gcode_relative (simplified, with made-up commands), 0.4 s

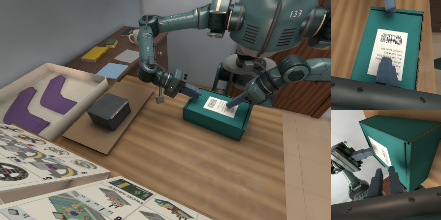R 422 -205 105, -21 87 -44, -7 -47 -88, 14. L 428 -79 93, 9 -61 -79, -97 14 -21, 0. Base. Camera 903 -120 526, -62 -29 -73, -37 93 -5

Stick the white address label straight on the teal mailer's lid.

T1 G91 G1 X5.3 Y-53.6 Z32.0 A0.0 B-0.2 C-0.2 S40.1
T2 G91 G1 X-4.0 Y-27.2 Z-13.0 A0.0 B0.0 C0.0 S0.3
